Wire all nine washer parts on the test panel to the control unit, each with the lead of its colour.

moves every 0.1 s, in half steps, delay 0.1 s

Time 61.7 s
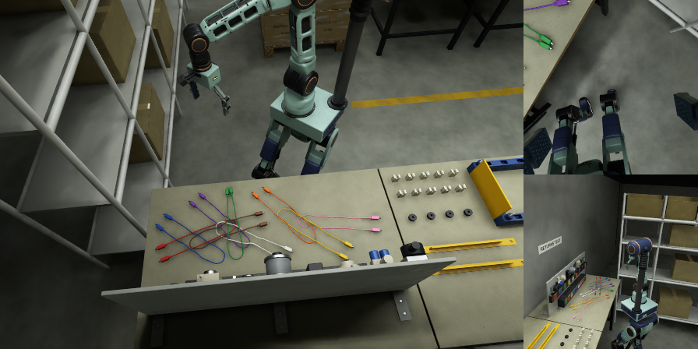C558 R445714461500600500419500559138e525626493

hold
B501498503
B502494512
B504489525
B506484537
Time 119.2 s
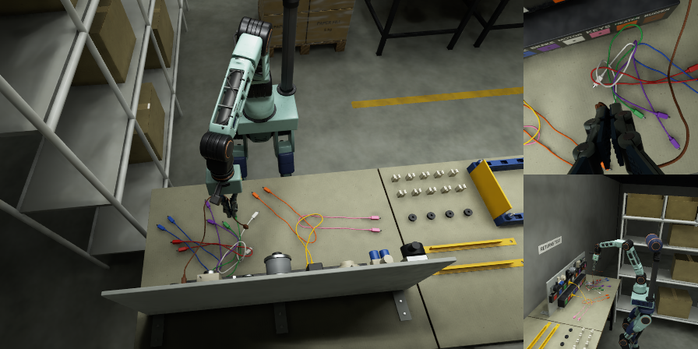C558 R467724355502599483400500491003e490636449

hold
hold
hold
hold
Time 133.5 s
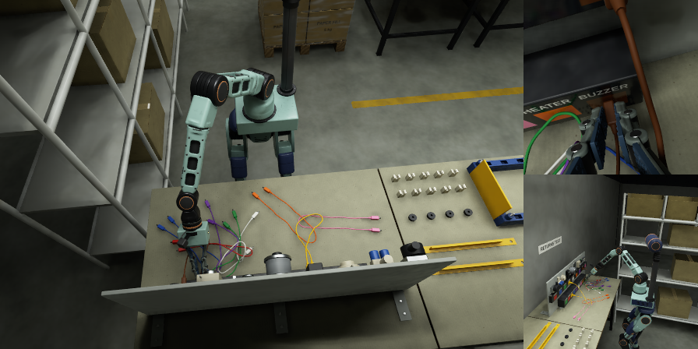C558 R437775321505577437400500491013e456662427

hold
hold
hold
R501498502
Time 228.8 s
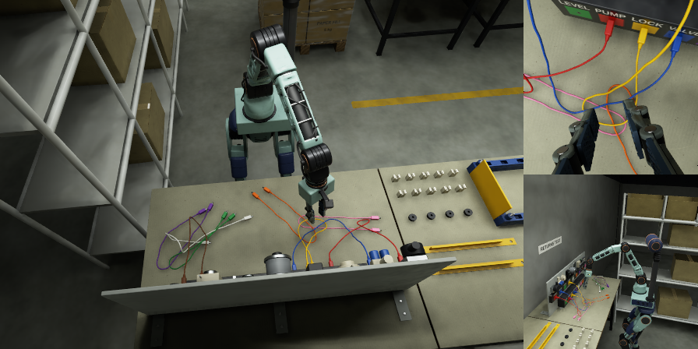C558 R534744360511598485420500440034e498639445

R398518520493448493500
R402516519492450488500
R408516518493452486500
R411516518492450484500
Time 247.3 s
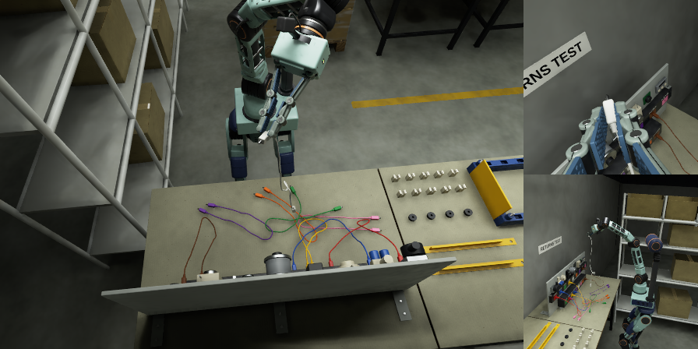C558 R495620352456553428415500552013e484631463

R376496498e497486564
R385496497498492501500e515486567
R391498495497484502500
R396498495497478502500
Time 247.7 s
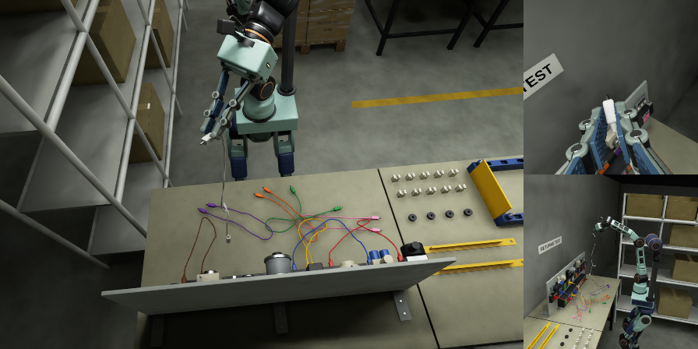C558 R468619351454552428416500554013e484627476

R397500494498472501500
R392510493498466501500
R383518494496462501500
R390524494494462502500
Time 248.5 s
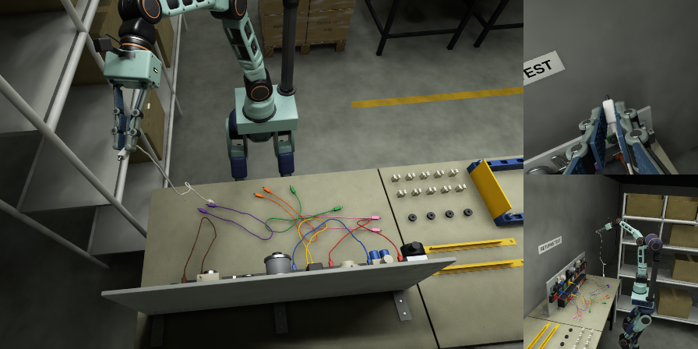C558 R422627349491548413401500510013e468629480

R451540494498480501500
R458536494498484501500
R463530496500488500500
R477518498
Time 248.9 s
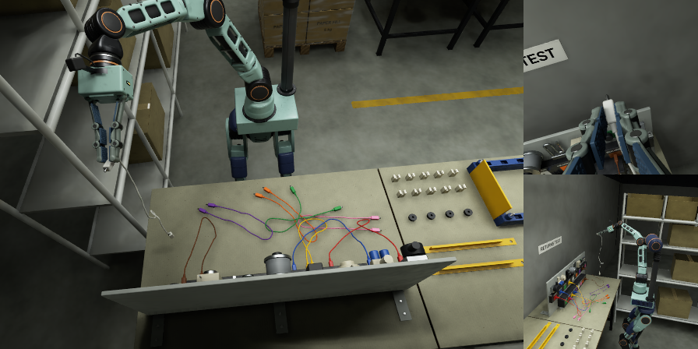C558 R410636348505547412400500494013e452635478

R493506500500498500500
hold
hold
hold
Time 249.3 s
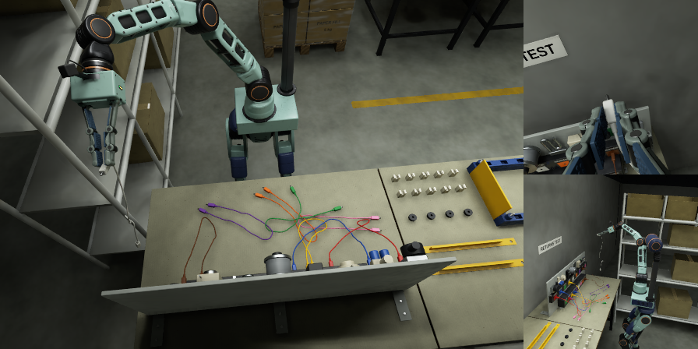C558 R408638348508547412400500491013e448637477

hold
hold
R500498500
hold
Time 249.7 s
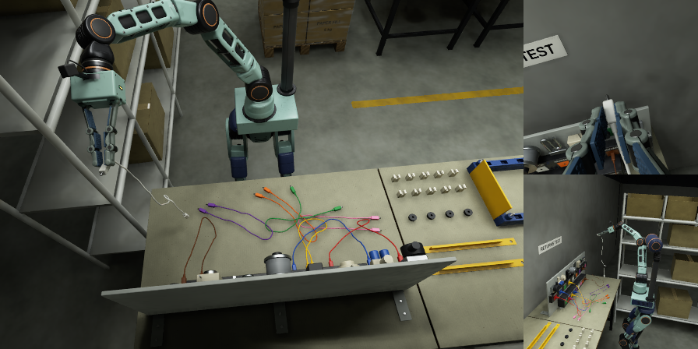C558 R407638348508547412400500491013e448637477

hold
hold
hold
hold
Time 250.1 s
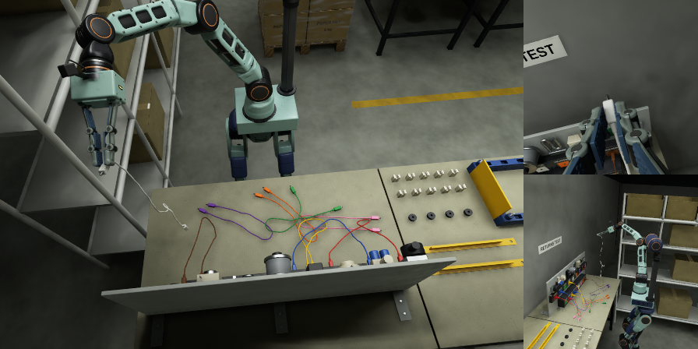C558 R407638348508547412400500491013e448637477

hold
hold
hold
hold
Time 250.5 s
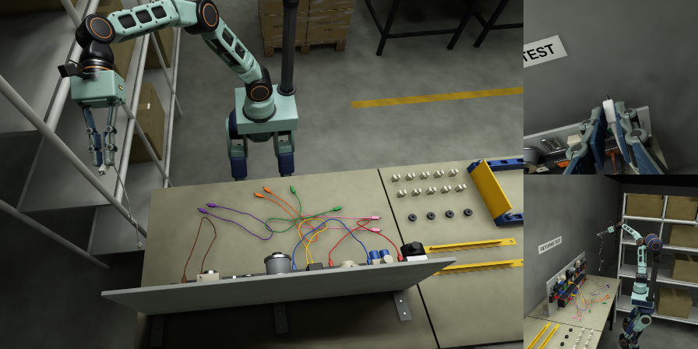C558 R407638348508547412400500491013e448637477

hold
hold
hold
hold
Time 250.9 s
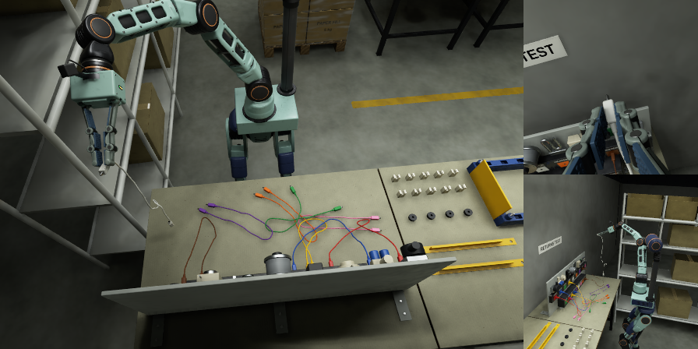C558 R407638348508547412400500491013e448637477

hold
hold
hold
hold
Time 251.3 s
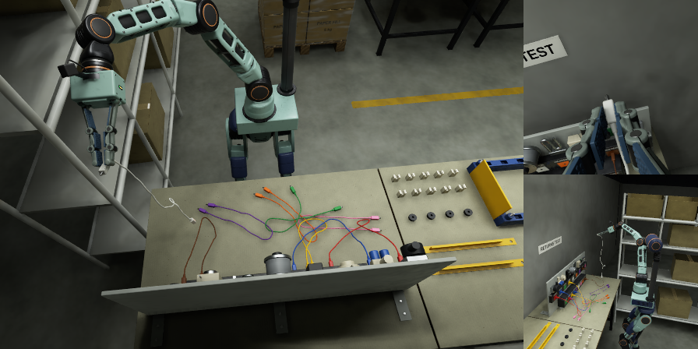C558 R407638348508547412400500491013e448637477

hold
hold
hold
hold
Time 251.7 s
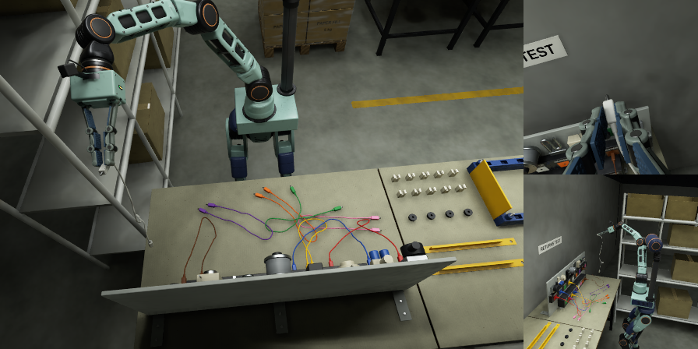C558 R407638348508547412400500491013e448637477

hold
hold
hold
hold
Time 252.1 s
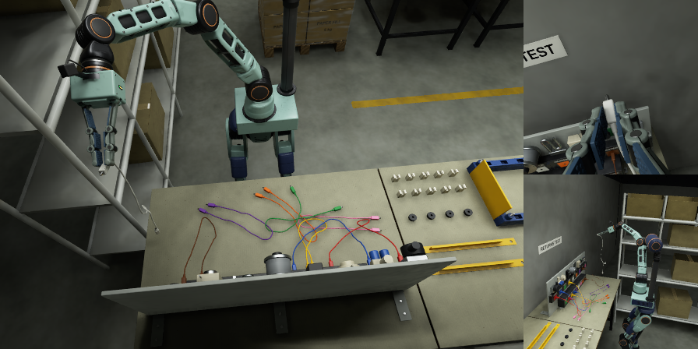C558 R407638348508547412400500491013e448637477

hold
hold
hold
hold
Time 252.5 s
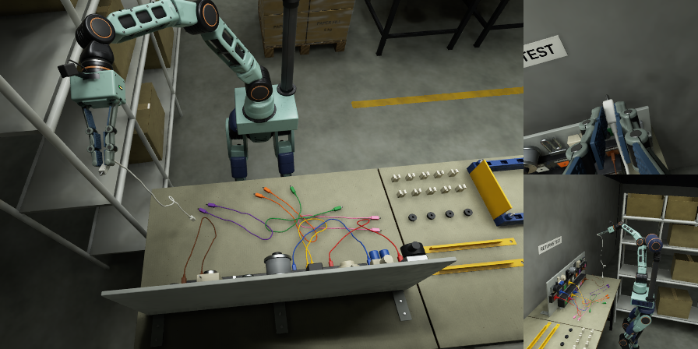C558 R407638348508547412400500491013e448637477

hold
hold
hold
hold
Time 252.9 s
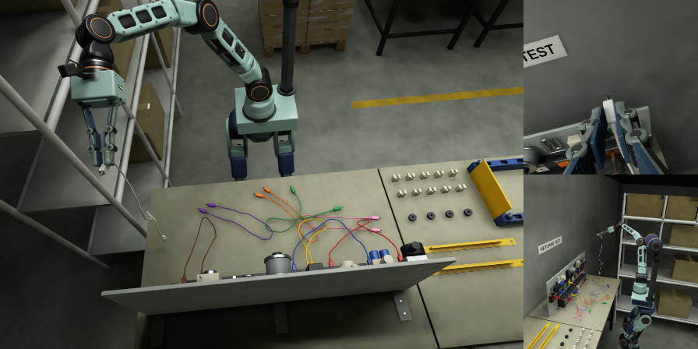C558 R407638348508547412400500491013e448637477

R494528499
R489558498503500501500
R482588498510500501500
R482610498518500502500
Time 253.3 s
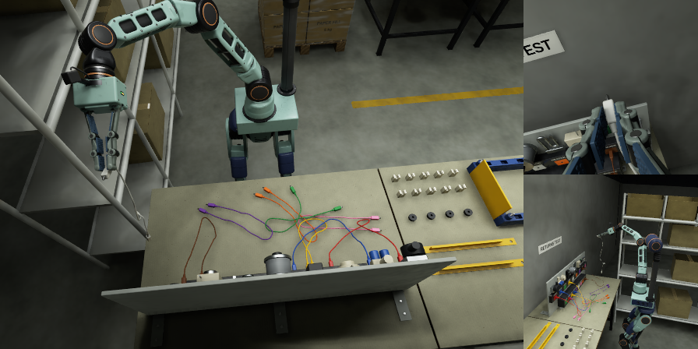C558 R406644348508548412400500491013e447637479

R497618495521500503500
R516616494524500503500
R544606494527500504500
R567600492528500503500
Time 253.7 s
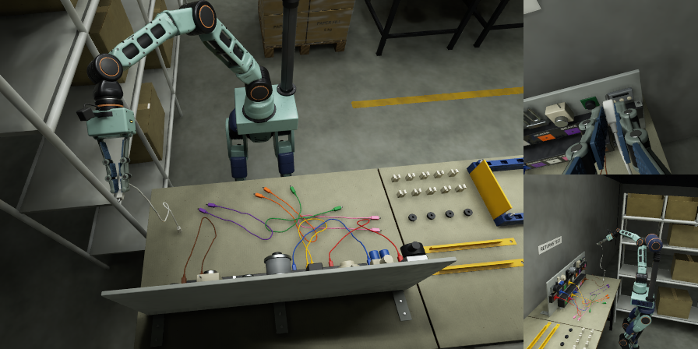C558 R406669347507560420400500491013e446638477

R580596490528502503500
R586592488526502502500
R586590488523500502500e522496476
R586590488520500501500
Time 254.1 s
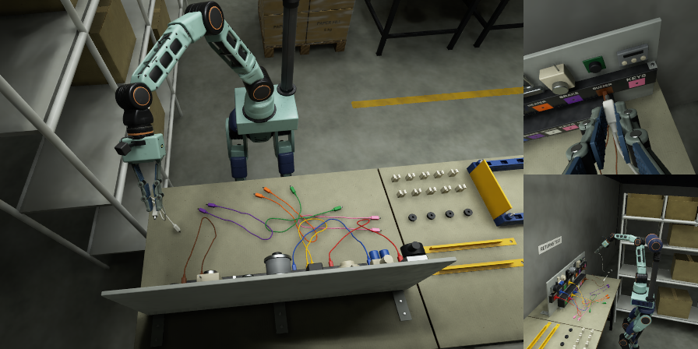C558 R422690345506575434400500491013e453636471

R585590491514500500500
R588590492510500501500
R587588493506500501500
R586588496
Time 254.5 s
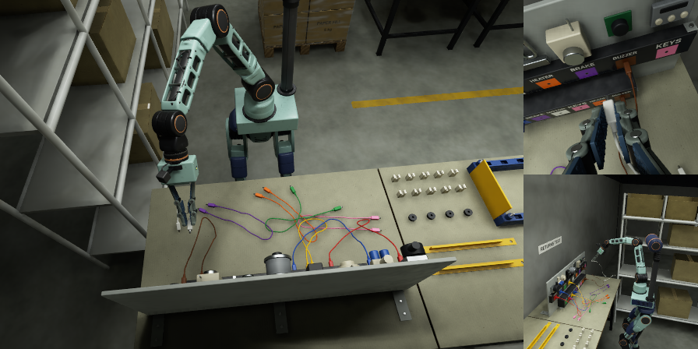C558 R441711342505582443400500491013e458635466

R589586503
R589584511497500499500
R592582518494500499500
R588578523492500498500
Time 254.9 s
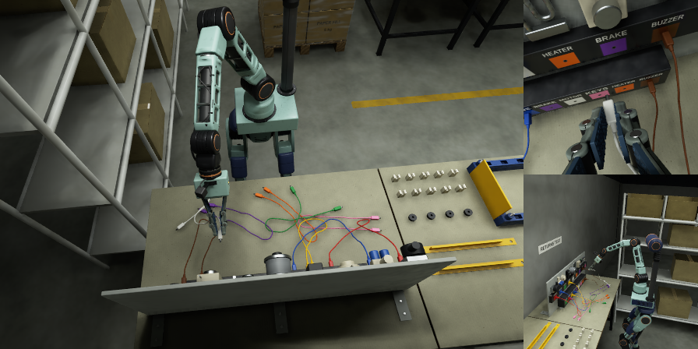C558 R461730343505582443400500491013e463635462

R580572519493500500500
R572568507494498499500
R559560480494498499500
R539550455
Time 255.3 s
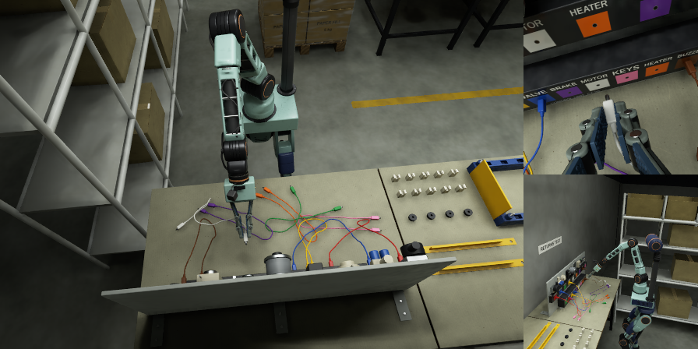C558 R479747346506578438400500491013e472635456

R523538441498500501500
R511524445
R504512466
hold
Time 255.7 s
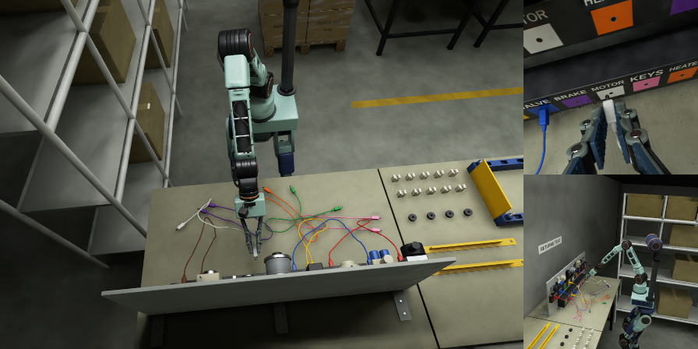C558 R485755335506577437400500491013e477641443

hold
hold
hold
hold
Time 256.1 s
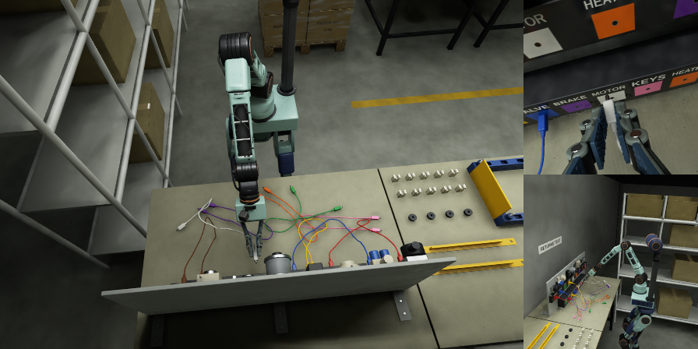C558 R485756334505577436400499491013e477641442

hold
R501520487
R502542477
R501554480
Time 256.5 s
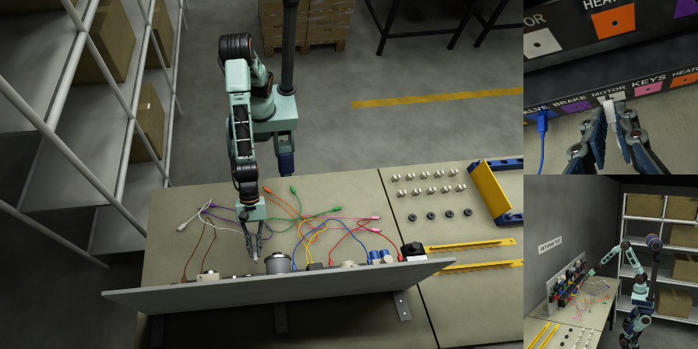C558 R485757333506577436400500491013e477642440

R501550490
R501550494
R501552494
R500536493
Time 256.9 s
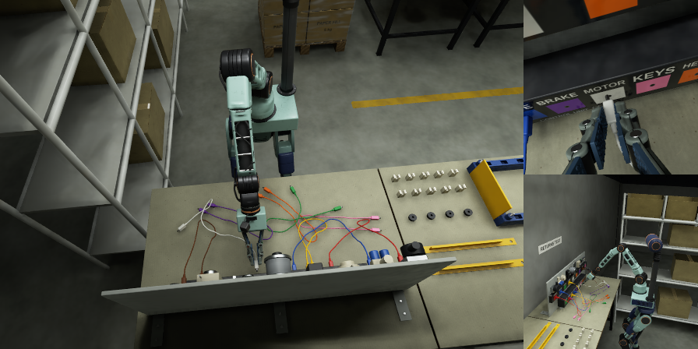C558 R485769330506577436400500491013e478649432

R502514492
R501506490
R502506484
R502502477
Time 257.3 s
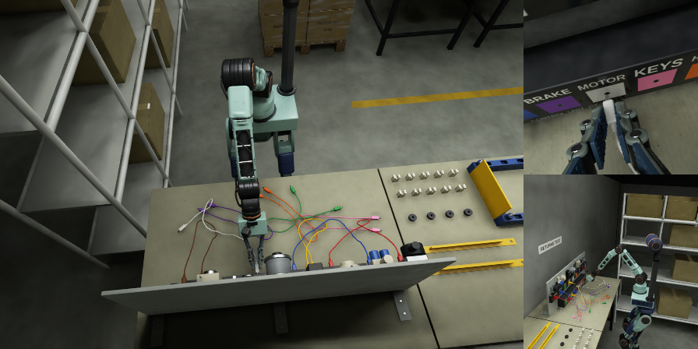C558 R486774328506577436400499491013e479652428

R502500474499500498500
R504500466
R503500462
R503498465
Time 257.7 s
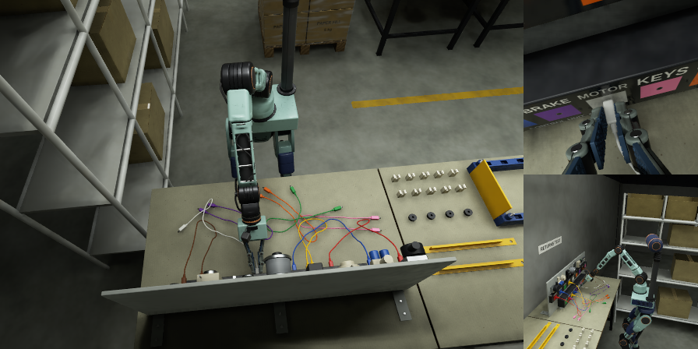C558 R486775325506578438400500491013e478654426

hold
hold
R500498486
R498498501
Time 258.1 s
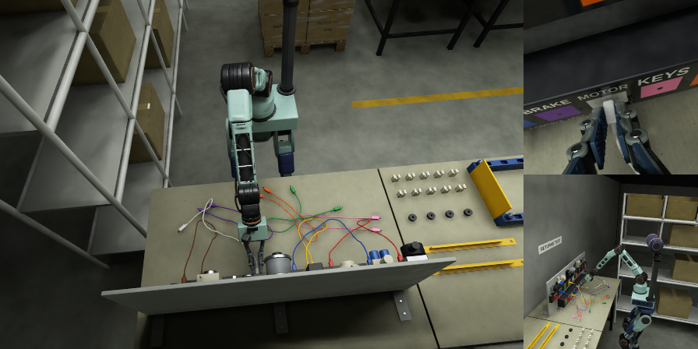C558 R486775325506579439400500491013e478655426

R499498506
hold
hold
R499496503500500500521
hold
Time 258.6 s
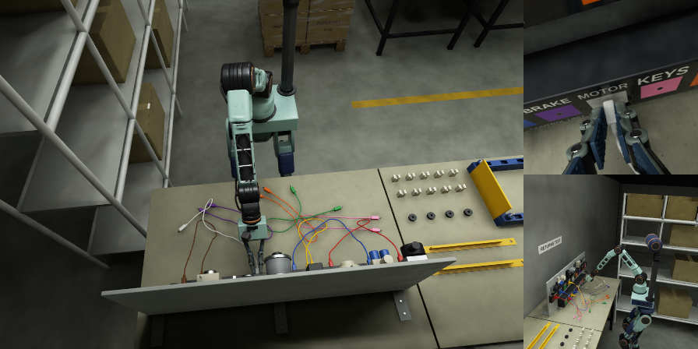C558 R486775325506577436400500491013e478654426

hold
hold
hold
hold
hold
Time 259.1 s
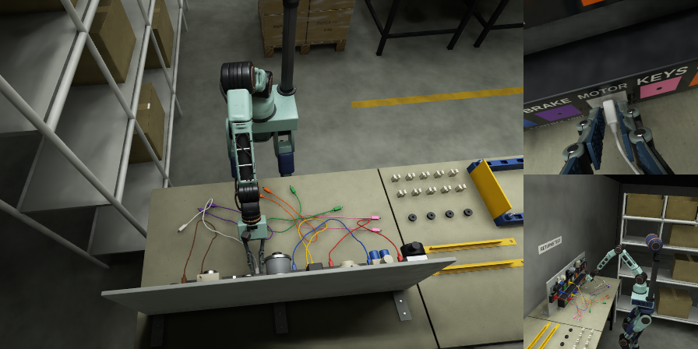C558 R486774325506577436400500491024e478653427

R500502500
R499498503
R498478518
R497454538
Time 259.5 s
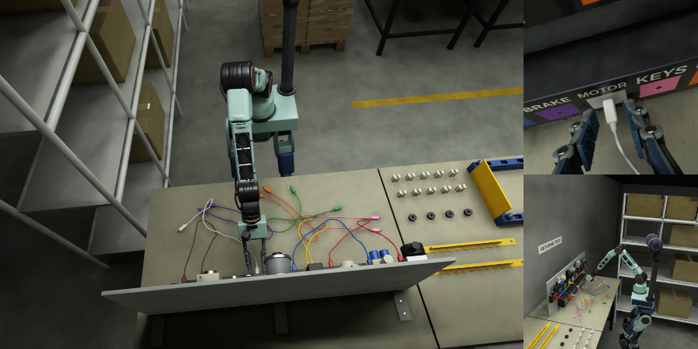C558 R486774325506577436400500491034e478653427

R496430558
R493416569
R492412575500502500500
R487418574
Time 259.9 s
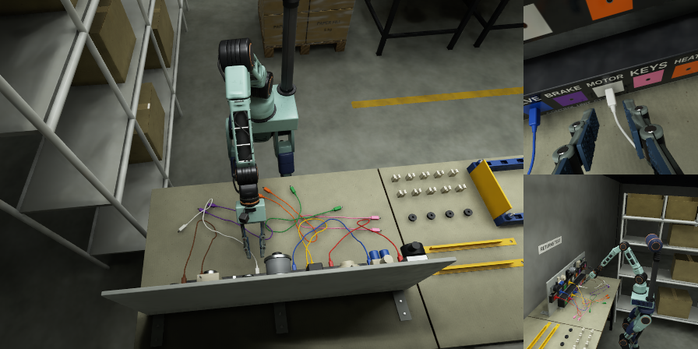C558 R485760337506577436400500491034e477642441

R472434567503504501500
R452454558503506501500
R434478549502508499500
R416498539500510500500
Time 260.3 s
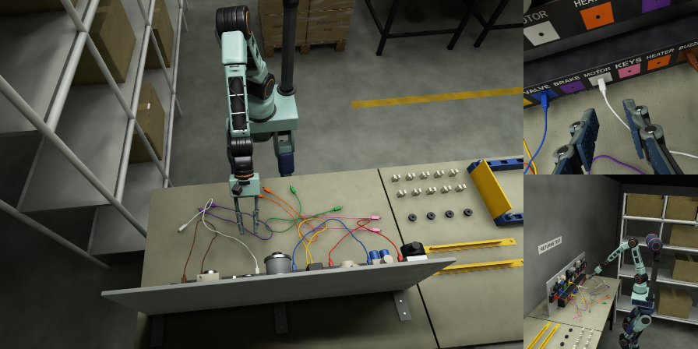C558 R479745352503577436400500494034e475632461

R398512534500516500500
R388522534500520500500
R382524535500528500500
R379526535500536500500
